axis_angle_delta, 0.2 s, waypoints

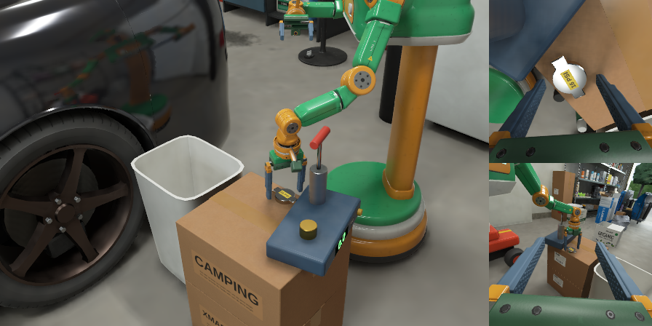R 270 -99 738, 6 100 -7, 100 -6 3, 80. L 336 350 466, 3 -9 -100, 95 32 0, 80. Camera 403 1425 1294, 3 -83 -56, -100 -1 -5

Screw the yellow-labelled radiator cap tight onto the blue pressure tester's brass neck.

right position: 0.0 0.0 0.0; rotation: 0.55 -0.81 0.20 0.1
left position: -0.1 0.1 -1.0; rotation: 0.95 -0.25 -0.17 0.2
